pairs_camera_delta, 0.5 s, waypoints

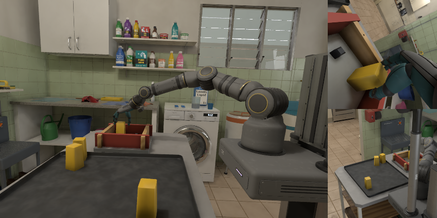R -224 75 957, -16 91 39, -99 -16 -5, 61, tips 8 5 105, 20 79 107, 2 78 109. Base. Camera 325, 4 -99 -15

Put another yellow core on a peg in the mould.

position x=-33 y=-39 z=-88 rotation rx=-0.1 ry=-3.6 rz=+1.1 grip=+1 thumb thumb_x=+1 thumb_y=+3 thumb_z=+0 index index_x=-2 index_y=+4 index_z=-1 middle middle_x=+1 middle_y=+3 middle_z=-2 | base forward=+0 left=+0 turn_left=+0.0
